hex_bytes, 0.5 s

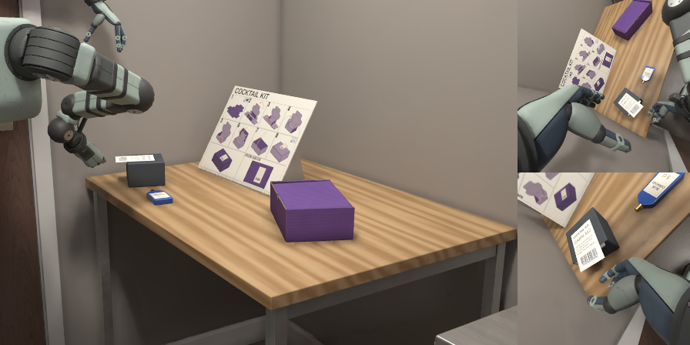R -478 444 1943, -12 19 97, 64 77 -7, 18, tips 12 18 104, 12 60 105, 6 36 63, -9 34 55. L -446 127 1969, -28 96 -8, -95 -29 -13, 81, tips 13 8 104, 18 -87 105, 3 -88 105, -10 -88 102. Base. Camera 1307, 0 25 97, 100 -1 0

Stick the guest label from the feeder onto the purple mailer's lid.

7D48378547B1AEDBA3C8C8008008008008008008008008008008008007FE804801800800800000800800800800800800800800800800800800800800800
